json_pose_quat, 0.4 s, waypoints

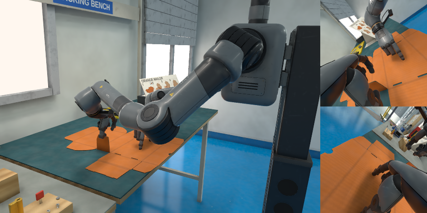R 497 -55 836, 0 1 -100, 7 100 1, 64, tips 17 -9 122, 28 100 125, 6 44 75, -13 40 67. L 581 123 924, 4 -16 -99, -21 96 -17, 27, tips 18 -17 107, 27 -76 109, 6 -44 75, -13 -40 67. Base. Camera -16 931 1299, 39 -89 -24, -91 -41 4
{"right": {"position": [0.497, -0.055, 0.836], "rotation": [0.002, -0.037, -0.999, -0.006], "gripper": 0.064, "thumb": [0.017, -0.009, 0.122], "index": [0.028, 0.100, 0.125], "middle": [0.006, 0.044, 0.075], "ring": [-0.013, 0.040, 0.067]}, "left": {"position": [0.581, 0.123, 0.924], "rotation": [0.012, -0.109, 0.991, -0.082], "gripper": 0.027, "thumb": [0.018, -0.017, 0.107], "index": [0.027, -0.076, 0.109], "middle": [0.006, -0.044, 0.075], "ring": [-0.013, -0.040, 0.067]}, "base": [0.000, 0.000, 0.000]}

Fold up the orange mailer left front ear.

{"right": {"position": [0.496, -0.060, 0.825], "rotation": [0.003, -0.037, -0.999, 0.003], "gripper": 0.049, "thumb": [0.016, -0.005, 0.123], "index": [0.028, 0.088, 0.127], "middle": [0.006, 0.044, 0.076]}, "left": {"position": [0.486, 0.149, 0.899], "rotation": [0.003, -0.038, 0.998, -0.054], "thumb": [0.017, -0.016, 0.107], "index": [0.026, -0.076, 0.109], "middle": [0.006, -0.044, 0.074], "ring": [-0.013, -0.040, 0.066]}}
